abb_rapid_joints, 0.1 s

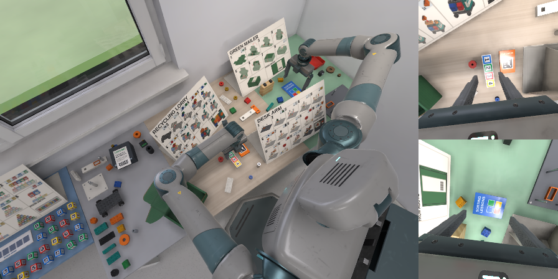R joints 74 95 -109 82 98 -55 94, 324 -776 90, 0 1 -100, -94 34 1, 128. L joints 74 -11 -106 92 74 -78 83, 407 -200 95, 0 0 -100, -41 -91 0, 61. Torso joints 737. Base. Camera 207 168 1197, 29 -31 -91, -84 -54 -8
T_ROB_R: MoveAbsJ [73.7,94.6,-109.5,81.6,98.0,-55.1,93.8], vmax, fine, tool0;
T_ROB_R: g_MoveTo 128.0;
T_ROB_L: MoveAbsJ [74.4,-10.9,-105.6,91.9,73.6,-78.1,82.6], vmax, fine, tool0;
T_ROB_L: g_MoveTo 61.0;
Set_torso [736.7];
Set_base [0.0,0.0,0.0];

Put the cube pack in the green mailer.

T_ROB_R: MoveAbsJ [71.8,93.2,-111.5,79.0,99.8,-51.2,94.5], vmax, fine, tool0;
T_ROB_L: MoveAbsJ [74.4,-10.9,-105.6,92.0,73.6,-78.1,82.6], vmax, fine, tool0;
Set_base [0.0,-0.1,0.0];
